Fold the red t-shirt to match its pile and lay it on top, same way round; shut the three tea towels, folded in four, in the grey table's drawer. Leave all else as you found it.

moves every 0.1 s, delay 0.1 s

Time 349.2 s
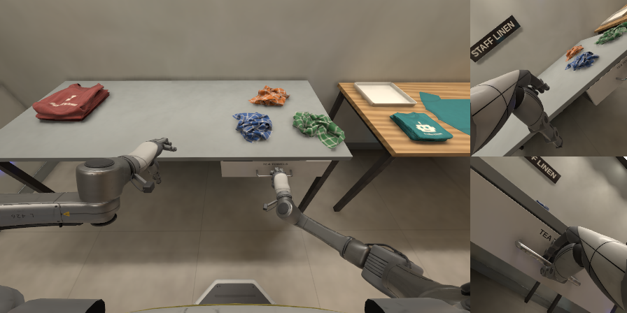C549 R546686382500570572500428570009t516537634i525562636m507562636r489564632e595630268 L437614346507594534481534408104t509510633i525390636m507387635r488387631e347560273 E500549

Rt501504500
Rt501504500
Rt500506498i499496499m500498499
Rt502521491i498487495m500493497r500497499
Rt504534483i497480491m499488495r500495498
Rt504536480i496478490m499488494r500494498
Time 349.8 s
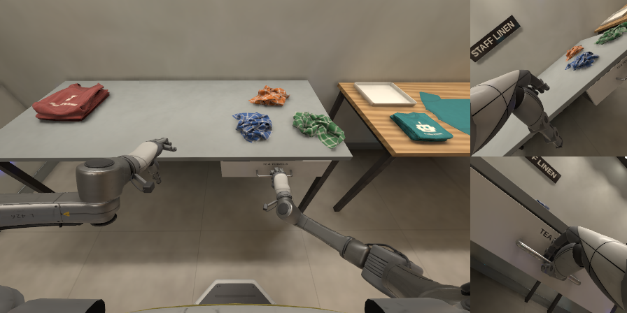C549 R546686382500570571500429570003t517542633i525562635m507562635r489564631e595630268 L437614346507594533481534408104t509510633i525390636m507387635r488387631e347560273 E500549

Rt504535480r500494498
Rt504535481
Rt504535481i490482491m500491496r500495498
R499497498500500500500t504535481i490482491
Rt504535481i490481491
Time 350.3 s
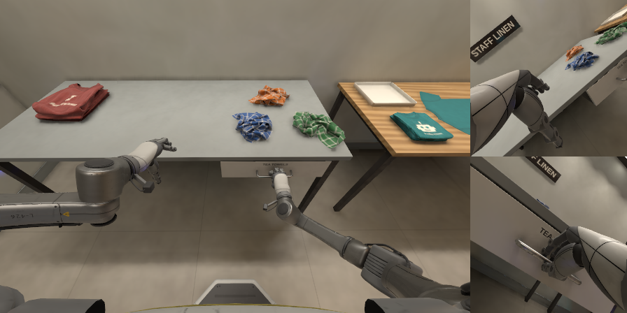C549 R546687382500570571500429570000t517543633i531558634m507560634r489563630e594630268 L437614346507594533481534408104t509510633i525390636m507387635r489387631e347560273 E500549

Rt505535481
Rt504535481i494480490
Rt504533482
Rt504533482i502481491
Rt504533482
Rt503533482
